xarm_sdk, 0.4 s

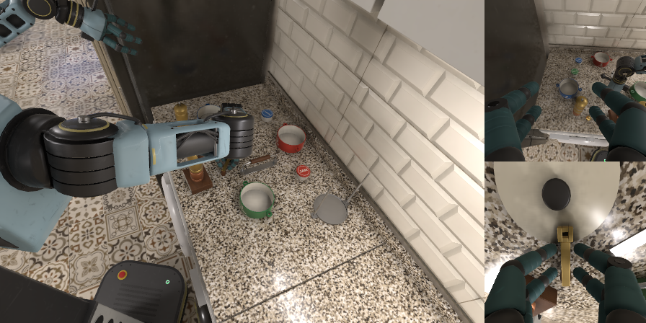R 461 -377 27, -19 3 -98, -17 -99 0, 21, tips 19 -18 131, 19 19 131, -19 19 131, -19 -19 131. L 585 -64 412, 46 -67 -58, -82 -57 0, 67, tips 19 42 131, 19 -42 131, -19 -42 131, -19 42 131. Base. Camera -126 -471 813, 61 4 -79, 13 -99 5
right.set_servo_cartesian([460.8, -376.9, 27.3, 179.9, 11.1, -9.9])
right.set_gripper_position(157)
right.move_thumb(18.6, -18.2, 131.0)
right.move_index(18.6, 18.6, 131.2)
right.move_middle(-18.6, 18.6, 131.0)
right.move_ring(-18.6, -18.7, 131.0)
left.set_servo_cartesian([585.1, -63.6, 412.1, 179.8, -54.2, -55.2])
left.set_gripper_position(512)
left.move_thumb(18.6, 42.0, 131.0)
left.move_index(18.6, -41.5, 131.0)
left.move_middle(-18.6, -41.5, 131.3)
left.move_ring(-18.6, 42.0, 131.2)
base.move(0.0, 0.0, 0.0)

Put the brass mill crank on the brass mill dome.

right.set_servo_cartesian([460.9, -376.9, 27.4, 179.9, 11.1, -9.9])
right.set_gripper_position(67)
right.move_thumb(18.6, -13.2, 131.0)
right.move_index(18.6, 9.9, 128.9)
right.move_middle(-18.6, 9.4, 128.9)
right.move_ring(-18.6, -9.7, 129.0)
left.set_servo_cartesian([585.1, -63.4, 412.1, 179.8, -54.2, -55.2])
left.set_gripper_position(516)
left.move_thumb(18.6, 42.3, 131.0)
left.move_index(18.6, -41.9, 131.0)
left.move_middle(-18.6, -41.9, 131.2)
left.move_ring(-18.6, 42.3, 131.2)
